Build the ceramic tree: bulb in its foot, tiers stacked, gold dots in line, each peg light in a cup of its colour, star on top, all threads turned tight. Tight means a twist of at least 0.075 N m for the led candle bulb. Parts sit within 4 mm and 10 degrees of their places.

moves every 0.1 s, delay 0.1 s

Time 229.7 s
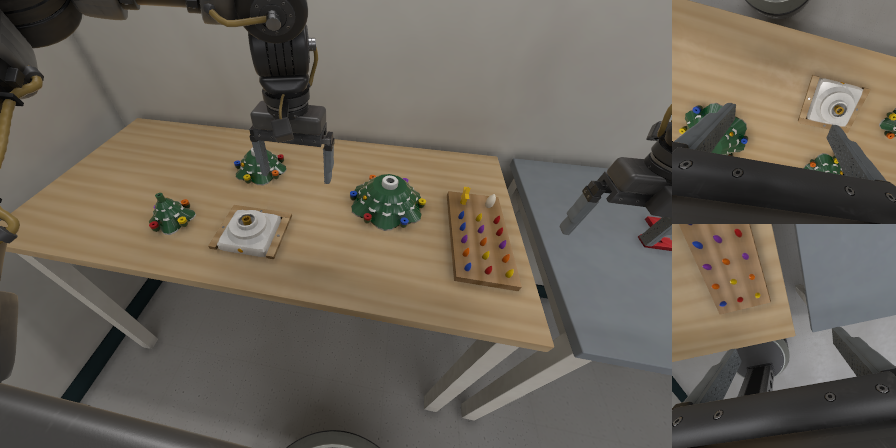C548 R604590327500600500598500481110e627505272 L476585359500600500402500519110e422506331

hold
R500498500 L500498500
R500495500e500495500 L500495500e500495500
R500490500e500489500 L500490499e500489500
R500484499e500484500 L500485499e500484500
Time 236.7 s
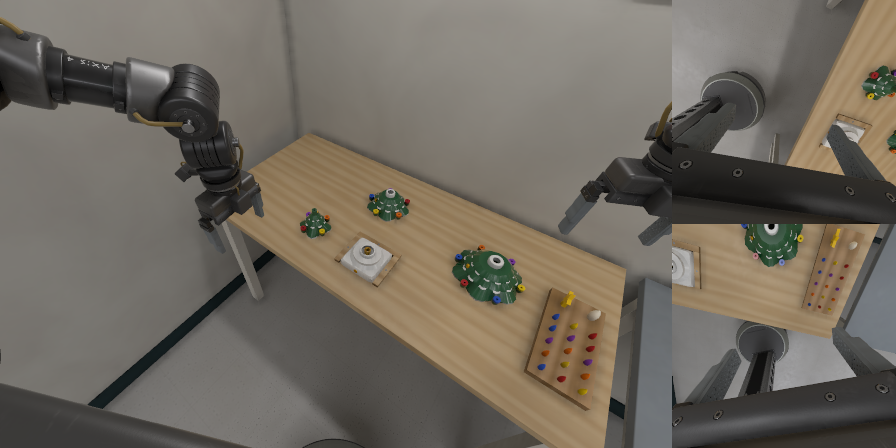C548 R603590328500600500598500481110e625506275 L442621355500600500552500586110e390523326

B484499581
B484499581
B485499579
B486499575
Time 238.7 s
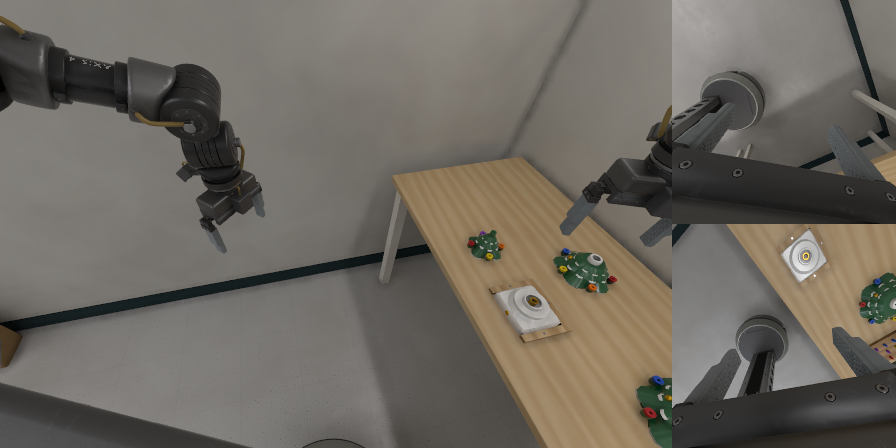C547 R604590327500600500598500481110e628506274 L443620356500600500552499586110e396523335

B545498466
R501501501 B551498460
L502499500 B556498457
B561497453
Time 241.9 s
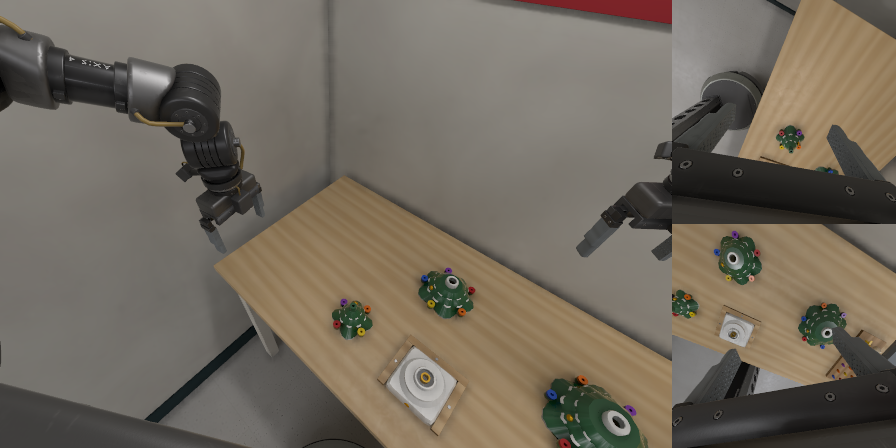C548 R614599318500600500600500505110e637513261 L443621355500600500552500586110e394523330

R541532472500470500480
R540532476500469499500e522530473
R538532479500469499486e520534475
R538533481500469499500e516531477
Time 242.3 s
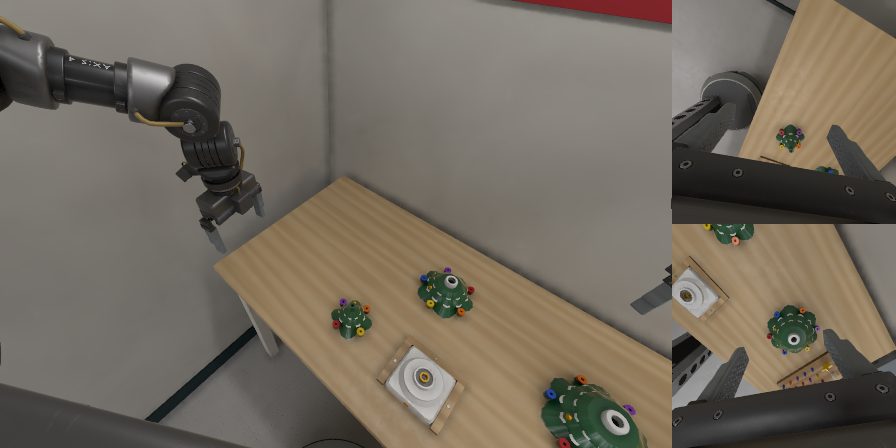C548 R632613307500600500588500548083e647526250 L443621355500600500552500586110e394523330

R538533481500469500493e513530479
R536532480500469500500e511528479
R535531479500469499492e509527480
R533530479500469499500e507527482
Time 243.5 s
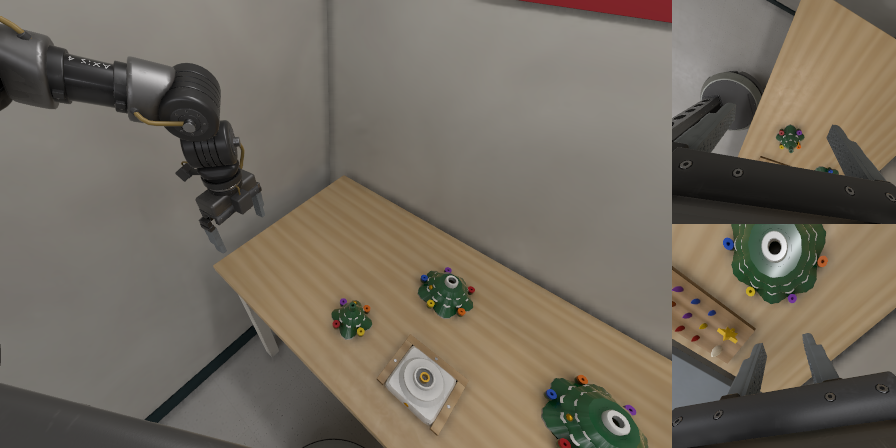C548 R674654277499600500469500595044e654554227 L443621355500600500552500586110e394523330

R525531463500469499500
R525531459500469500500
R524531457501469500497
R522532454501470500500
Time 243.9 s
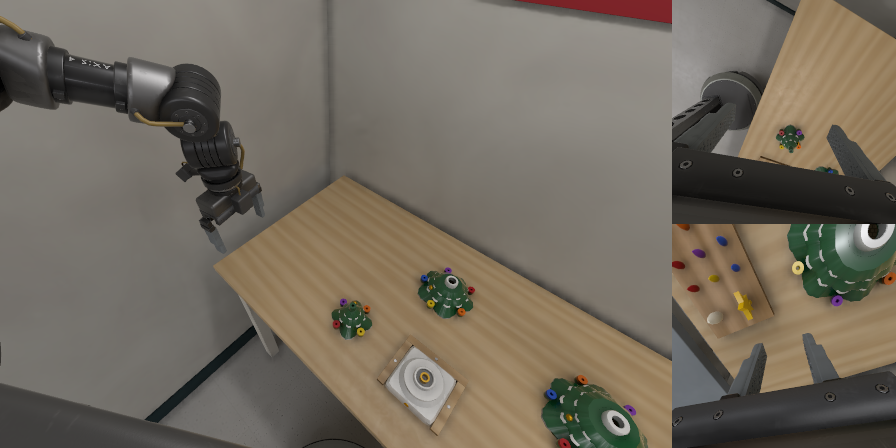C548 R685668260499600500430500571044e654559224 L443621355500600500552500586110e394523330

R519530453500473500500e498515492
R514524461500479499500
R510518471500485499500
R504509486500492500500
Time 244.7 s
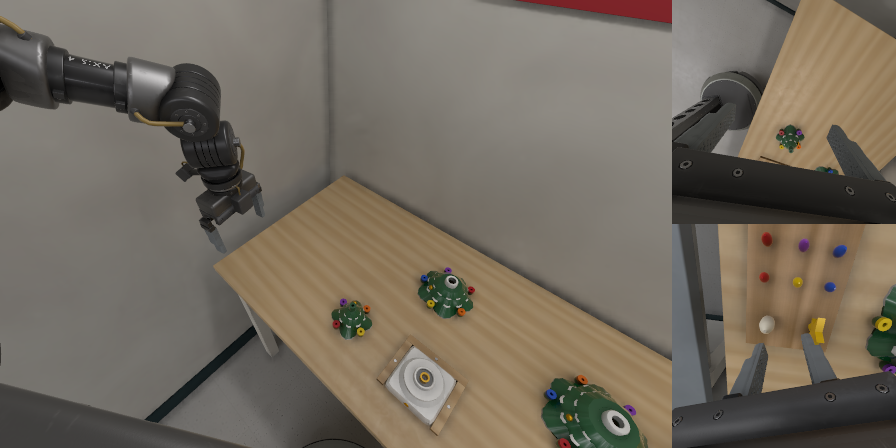C548 R693681239500600500407500537041e653565221 L443621355500600500552500586110e394523330

R511510484
R509519486
R505525492500501499500
R502525498
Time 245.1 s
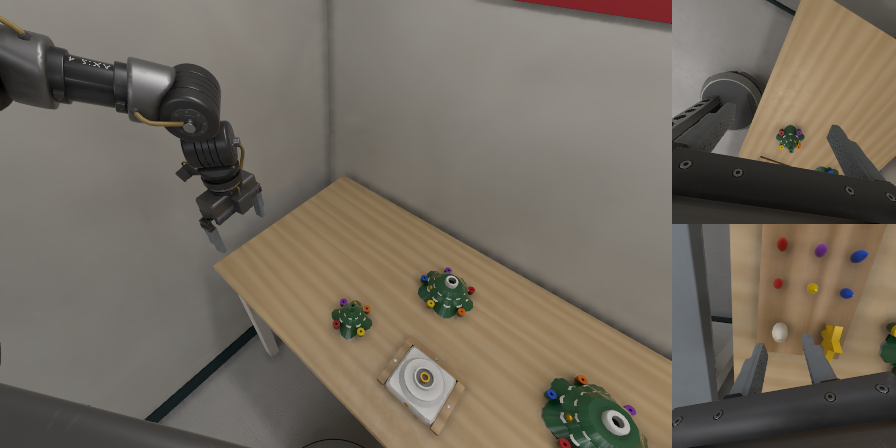C548 R697687235500600500407500537041e652572225 L443621355500600500552500586110e394523330

R501522500
R499516500
R499511499501500500477
R500505499
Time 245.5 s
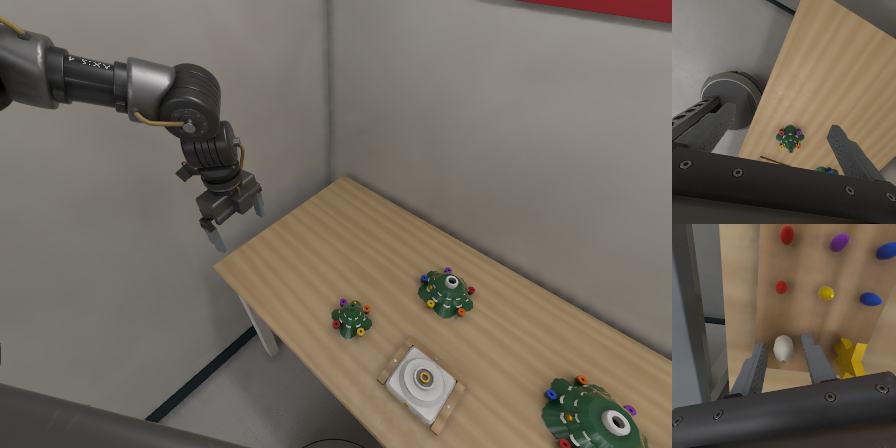C548 R697696234500600500407500538041e650580227 L443621355500600500552500586110e394523330

R500502500500500500500
hold
hold
hold
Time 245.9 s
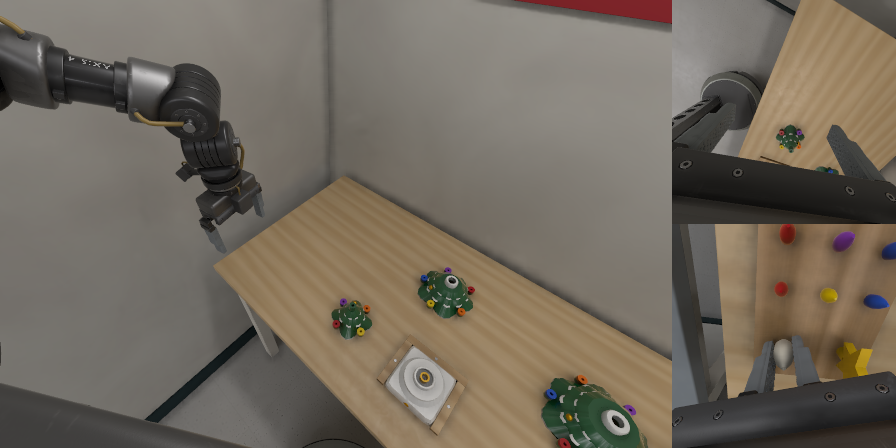C548 R697697234500600500407500538020e649581227 L443621355500600500552500586110e394523330

R500497500
R500487500
R500474501500499500500
R498464509500493500500
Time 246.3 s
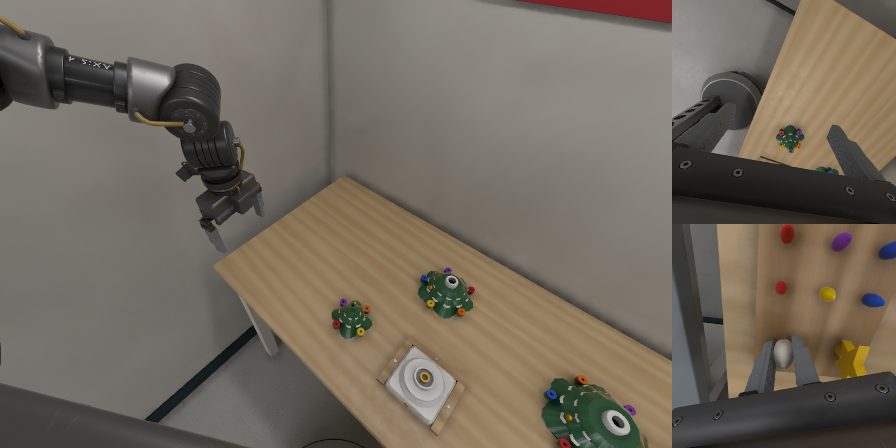C548 R697693234500600500407500538020e651574225 L443621355500600500552500586110e394523330

R494458519500486500500
R489457532500480500500
R484460542500476501500
R474469548499474501500
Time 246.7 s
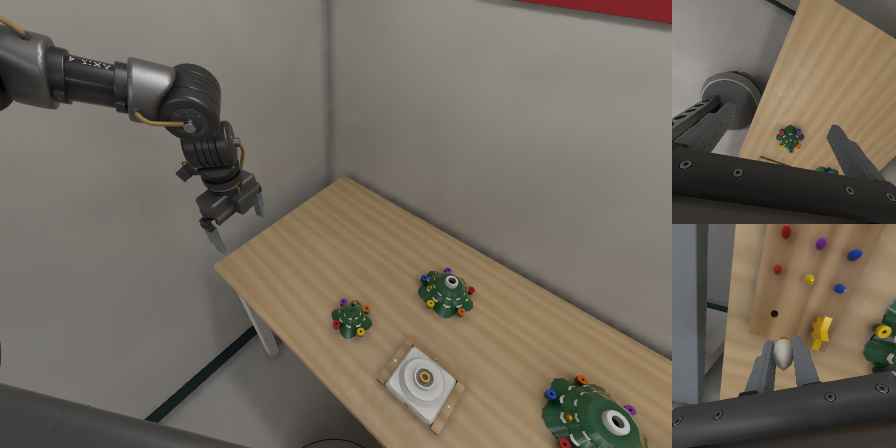C548 R694675245501600501401501515020e654561221 L443621355500600500552500586110e394523330

R464479547499473500500
R455488542500472500500
R450495535500472501500
R447498530500471501500
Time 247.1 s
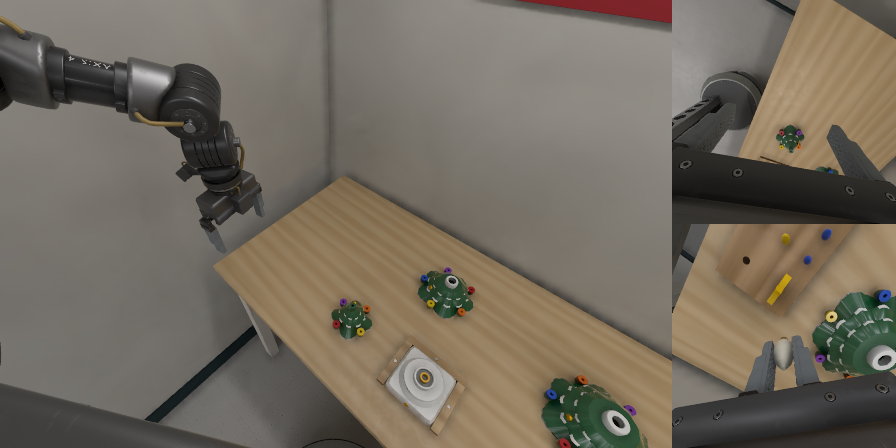C548 R678667263501600500403501475020e654557222 L443621355500600500552500586110e394523330

R446500526500471500500
R446502522500472500500
R446503519500472501500
R446503518500472501500
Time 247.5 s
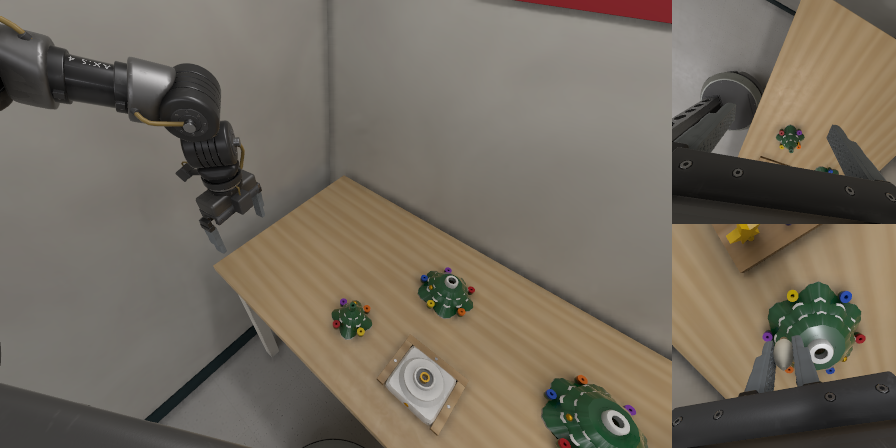C548 R654668274501600500423501437020e654558228 L443621355500600500552500586110e394523330

R447503517500472500500
R447503517500472500500
R446503516500472501500
R446502515499472501500
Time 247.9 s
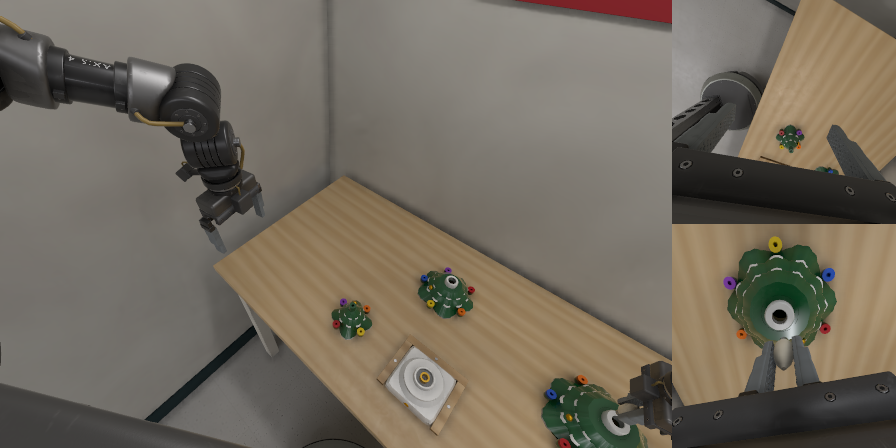C548 R631669281500600501456501410020e652561240 L443621355500600500552500586110e394523330

R445502515500471500500e488506544
R445503515500472500500e485505548
R445503514500472500500
R444502514499472500500
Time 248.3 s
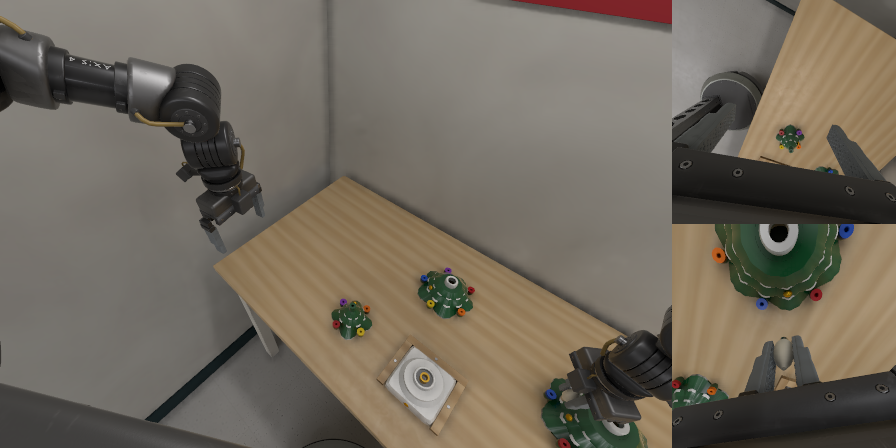C548 R607670288500600500498500400020e645564261 L443621355500600500552500586110e394523330

R442502514500472501500
R440502515500472501500
R439503514500472500500
R438502515500473500500e450509554
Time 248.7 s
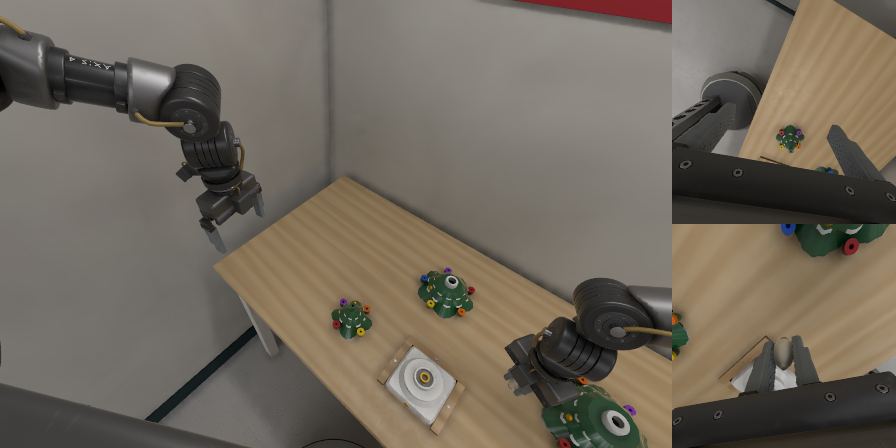C548 R582671294500600500539500408020e630570283 L443621355500600500552500586110e394523330

R437502515500473500500e444507551
R437502515500475500500
R440503513500477500500
R451503510500482501500
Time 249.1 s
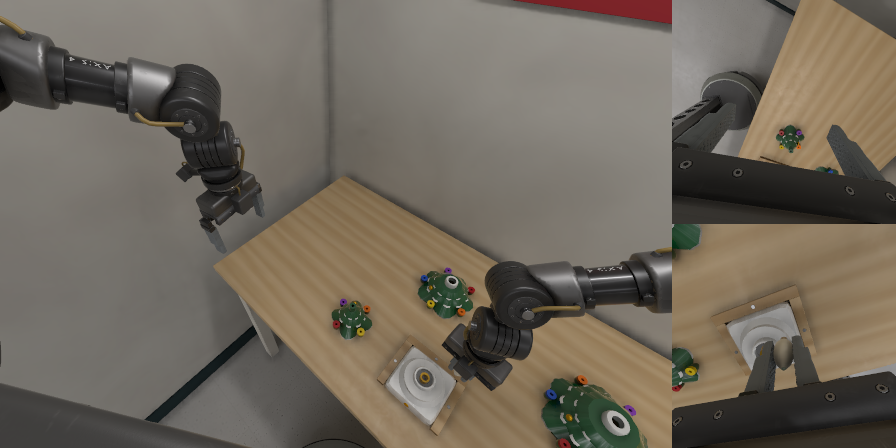C548 R555673300500600500571500430020e605573303 L443621355500600500552500586110e394523330

R464503507500487501500
R482502504
R495500501500498500500
hold
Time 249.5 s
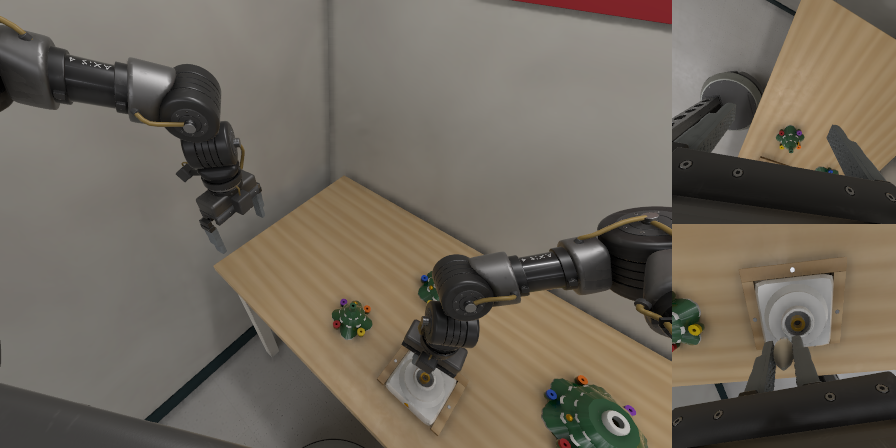C548 R542674303500600500582500442020e596575307 L443621355500600500552500586110e395523330

hold
R510510494
R517519489
R514519491
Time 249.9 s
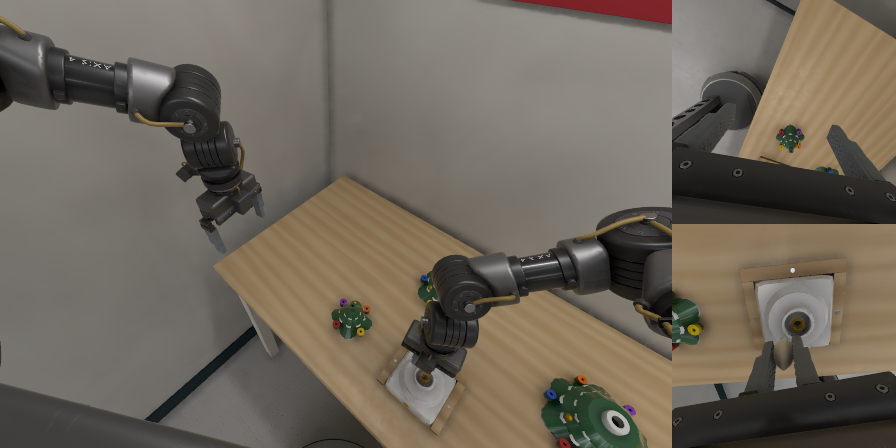C548 R545677301500600500582500443020e599578305 L443621355500600500552500586110e395523330

R506514496
R502510500
R499508500
R499508500
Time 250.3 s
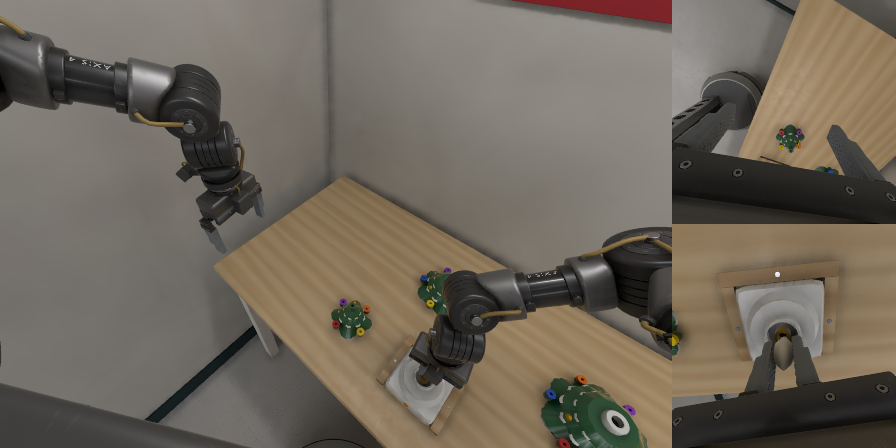C548 R547682300500600500582500443020e600582303 L443621355500600500552500586110e394523330

R500507500
R501505500
hold
hold
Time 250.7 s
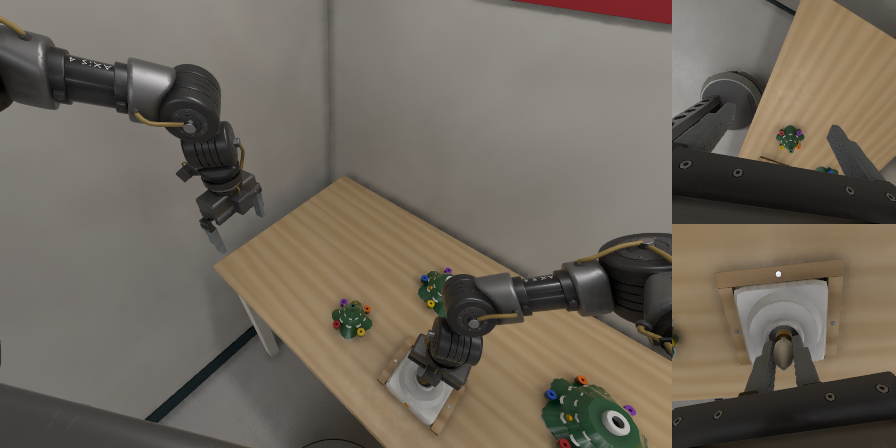C548 R547685300499600500582500443020e600583303 L443621355500600500552500586110e394523330

hold
R500502500500524499500
R500502499500549499500
R500502499500558500500e504510494
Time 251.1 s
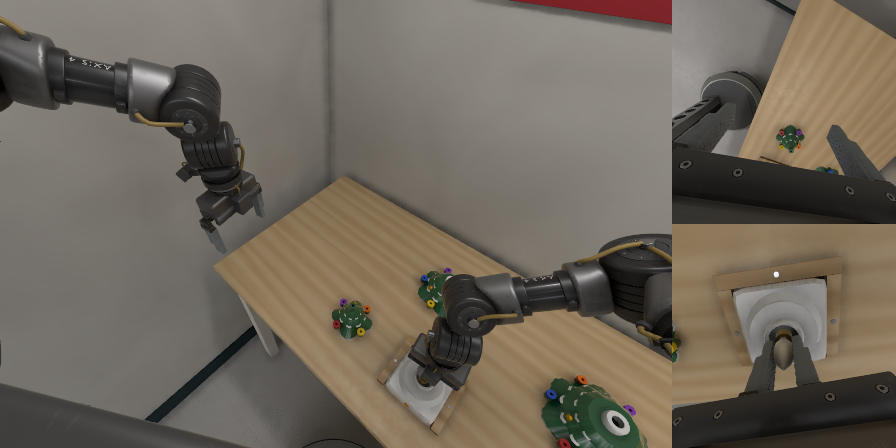C548 R547685300500600500566500425020e600585302 L443621355500600500552500586110e394523330

R500502500500559500500
R500502500500559500500
R501502500500559500500
R501502500500559500500
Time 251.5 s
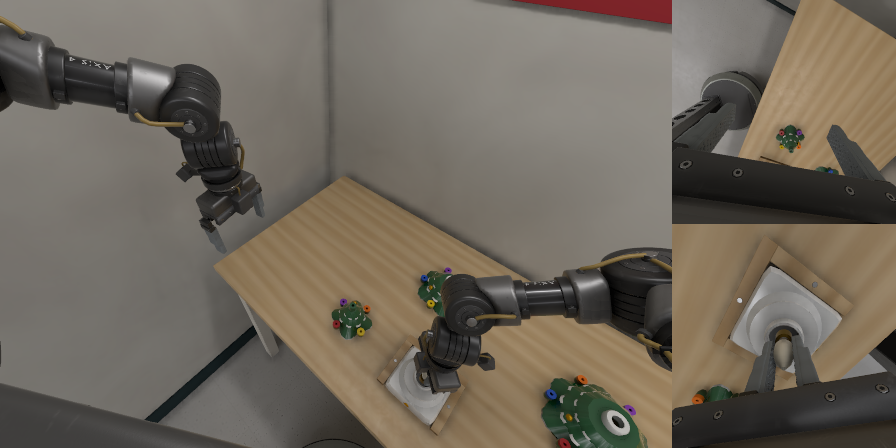C548 R547685300500600500486500401020e602589299 L443621355500600500552500586110e394523330

R501502500500559500500
R501502500500558500500
R501502500500559500500e502507495
R501502500500559500500e500499501
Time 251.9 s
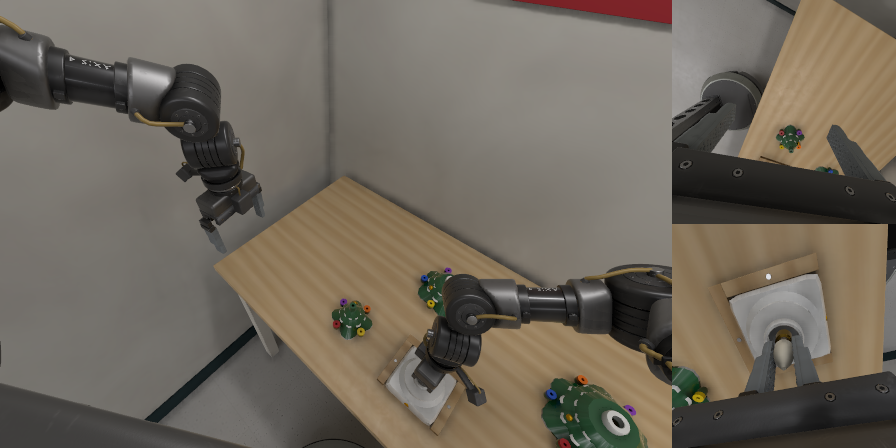C548 R547685300500600500416500446020e603593296 L443621355500600500552500586110e394523330

R501502500500559500500
R501502500500559500500e501504497
R501502500500560500500e499499501
R501502500500559500500
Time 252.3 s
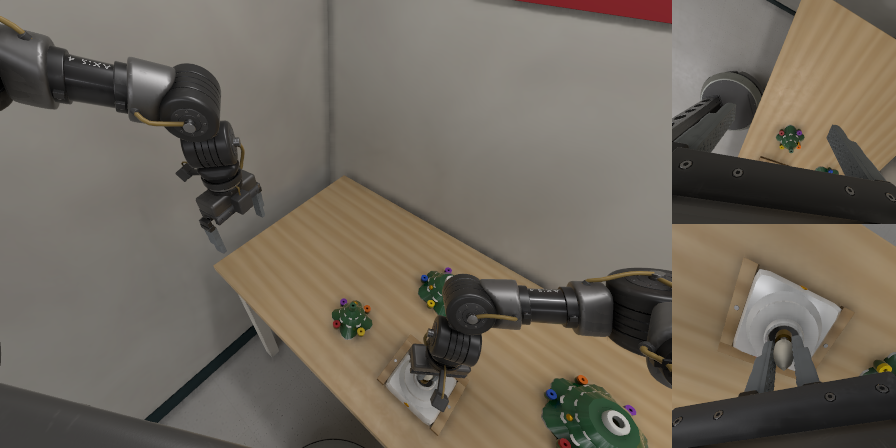C548 R547685300500600500405500530020e603592296 L443621355500600500552500586110e394523330

R501502500500559500500e501503498
R501502499500558500500e499498501
R501502499500559500500
R501502499500559500500e500503498
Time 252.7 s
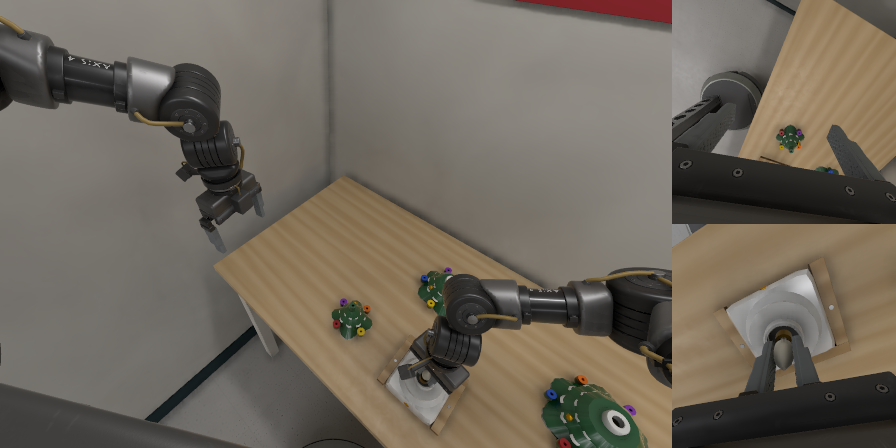C548 R547685300500600500461500592020e604593296 L443621355500600500552500586110e394523330

R501502499500559500500e500499501
R501502499500559500500
R501502499500559500500e500500500
R501502499500559500500e500499501
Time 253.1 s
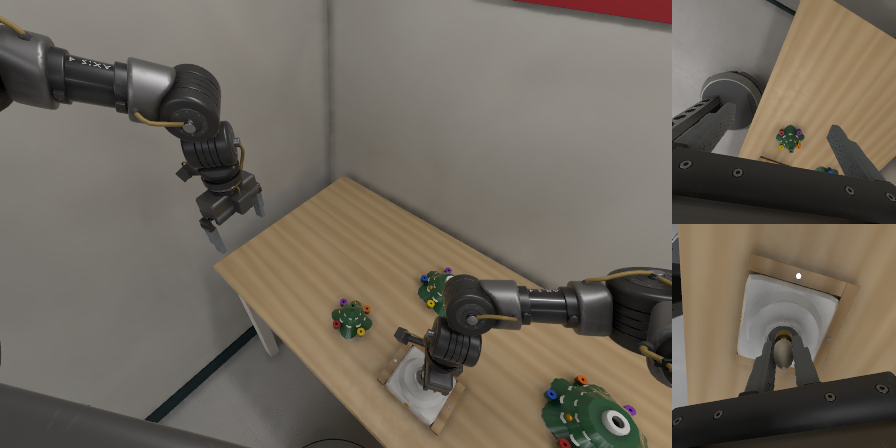C548 R547685300500600500546500589020e604593296 L443621355500600500552500586110e394523330

R501502499500558500500
R500502499500558500500
R500501499500555500510
R500501499500535500500e501504497
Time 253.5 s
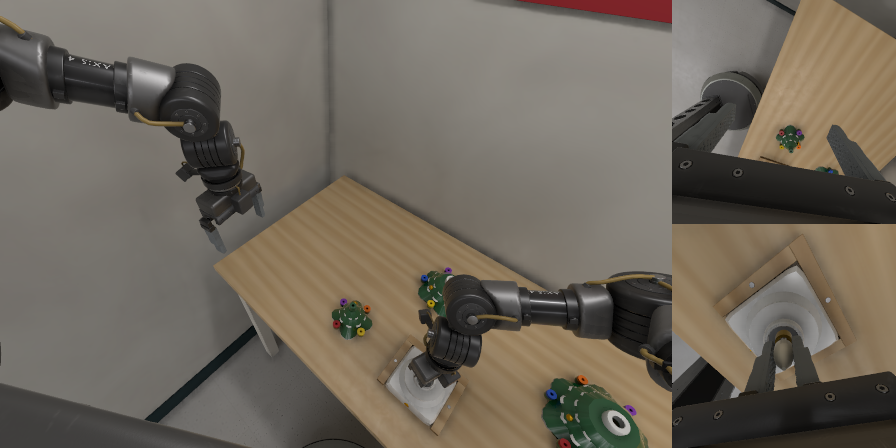C548 R547685300500600500597500524020e604596294 L443621355500600500552500586110e394523330

R500501499500513500500
R500501499500503500500
R500500500500497500500
R500500500500476500500
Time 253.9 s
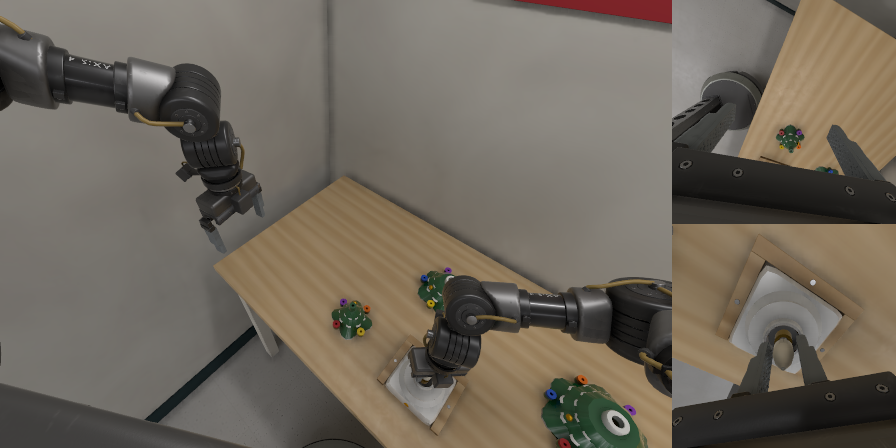C548 R547685299500600500600500504030e604596294 L443621355500600500552500586110e394523330

R500500500500453500500
R500500500500443500500
R500499500500441500500e498488508
R500499500500441500500
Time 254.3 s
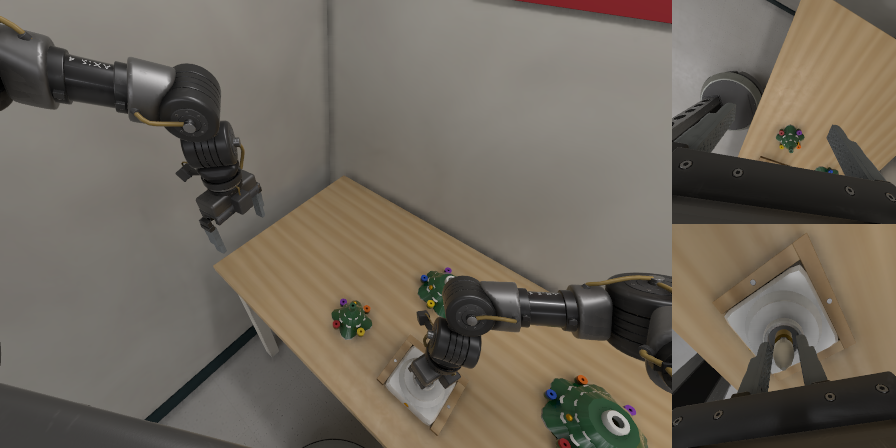C548 R547685299500600500576500565030e603593296 L443621355500600500552500586110e394523330

R500500501500441500500
R500500500500441500500
R500499500500441500500e495488509
R500500499500441500500
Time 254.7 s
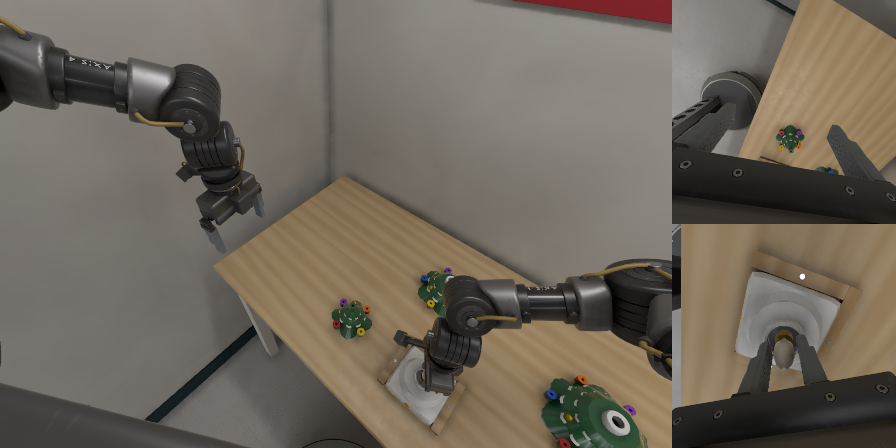C548 R547685300500600500498500600030e602588299 L443621355500600500552500586110e394523330

R500500500500441500500
R500500500500441500500e494488508
R500499500500441500500
R500499499500441500500
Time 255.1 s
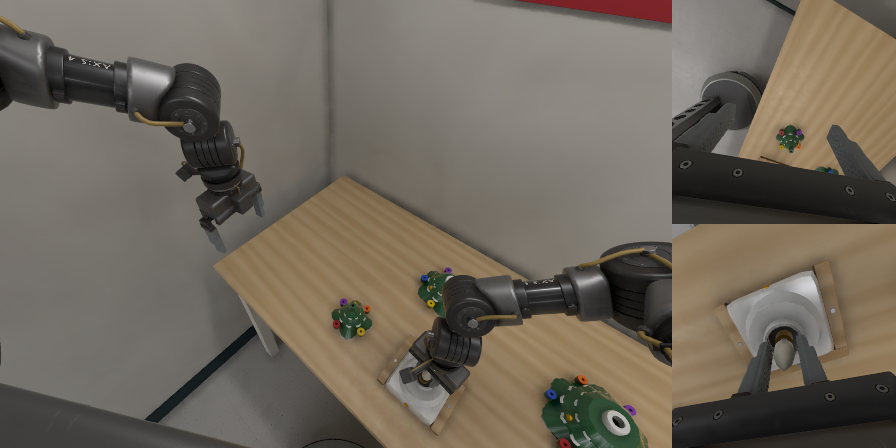C548 R547685300500600500421500561030e600583303 L443621355500600500552500586110e394523330

R500500500500442500500
R500500500500442500500
R500499500500441500500e496494504
R500499500500441500500
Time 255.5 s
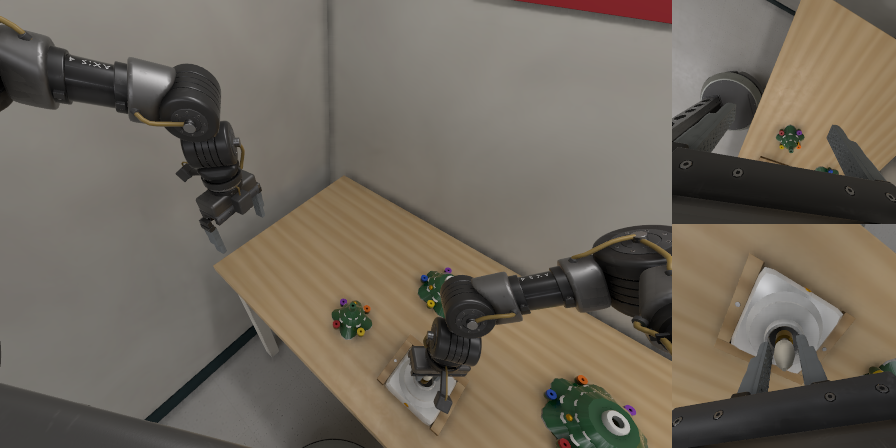C548 R547685299500600500402500479030e597580305 L443621355500600500552500586110e394523330

R500500500500441500500e500500500
R500500500500440500500e501502499
R501500500500440500500e500500500
R500500500500441500500e501501499
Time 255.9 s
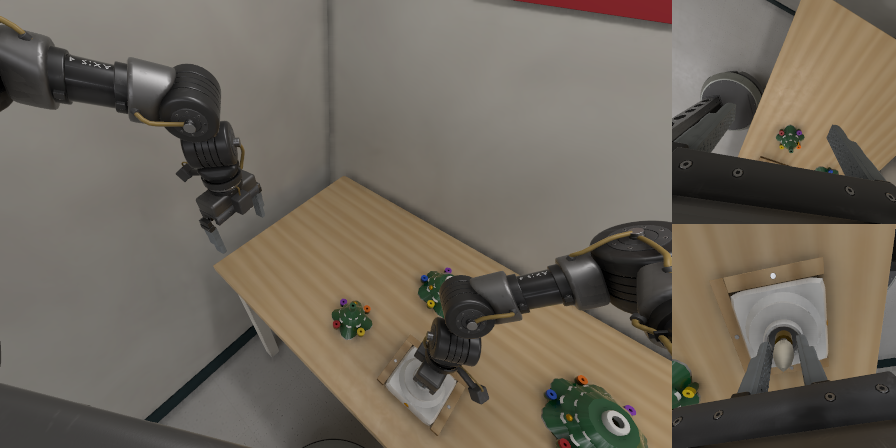C548 R547685299500600500455500411030e597579305 L443621355500600500552500586110e394523330

R500500500500442500500
R500500500500441500500e501501499
R500499500500444500488
R500500499500465500500
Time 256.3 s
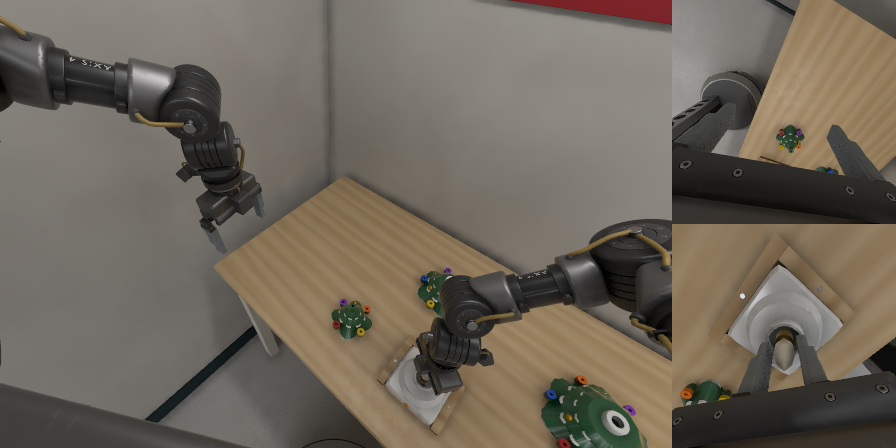C548 R547685299500600500539500408030e597580305 L443621355500600500552500586110e394523330

R500500500
hold
R501500500500500500500
hold
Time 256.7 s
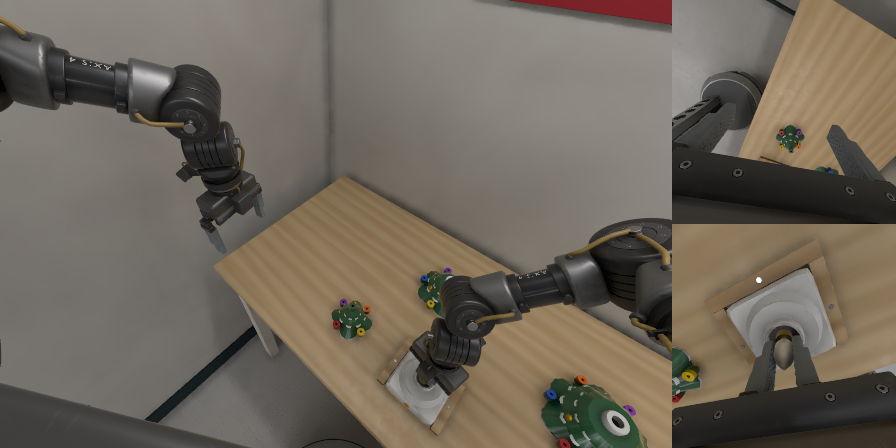C548 R547685300500600500557500418020e597579305 L443621355500600500552500586110e394523330

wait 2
R501500500500525500500
R501500500500549500500
R500500500500558500500
R500500500500559500500
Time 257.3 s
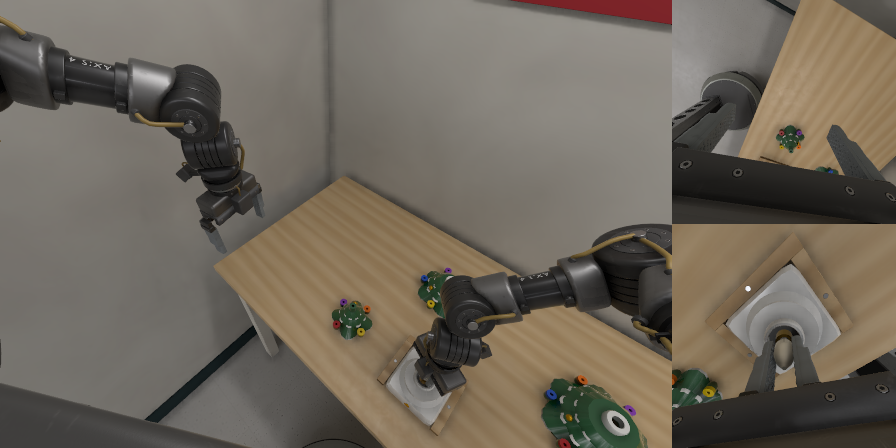C548 R547685299500600500514500401020e599583303 L443621355500600500552500586110e394523330

R500500499500559500500
R500500499500559500500
R500500499500560500500
R500500499501559500500e503508495
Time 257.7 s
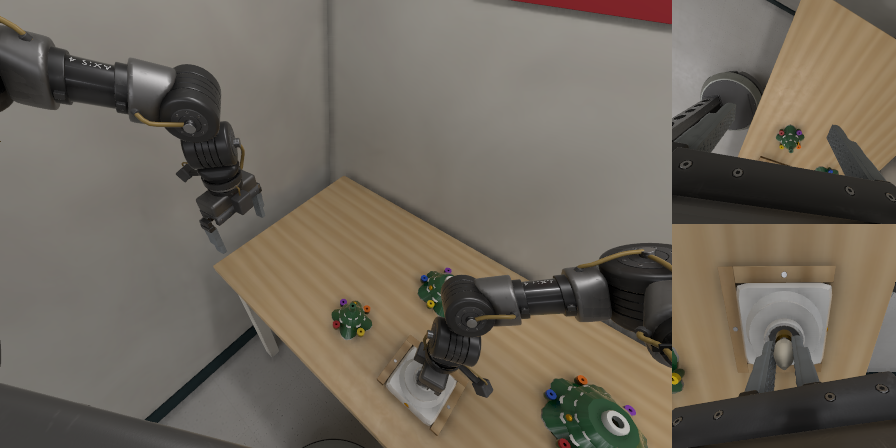C548 R547685299500600500433500426020e602588299 L443621355500600500552500586110e394523330

R499500499501560500500
R499500499500559500500
R499500500500560500500
R500500500500560500500
